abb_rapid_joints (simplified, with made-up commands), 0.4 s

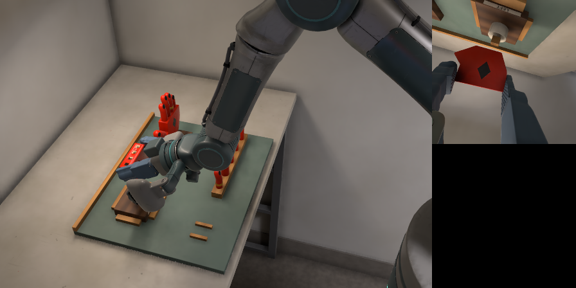R joints -1 49 111 -8 -38 3, 736 37 159, 83 11 -54, -13 99 0, 81. Torso joints 294. Camera 213 618 902, 35 -66 -66, -90 -44 -3
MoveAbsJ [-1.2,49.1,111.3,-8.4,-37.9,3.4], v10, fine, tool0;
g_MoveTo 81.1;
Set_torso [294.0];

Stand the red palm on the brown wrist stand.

MoveAbsJ [-1.0,52.3,110.5,-8.3,-43.2,3.0], v40, fine, tool0;
g_MoveTo 63.0;
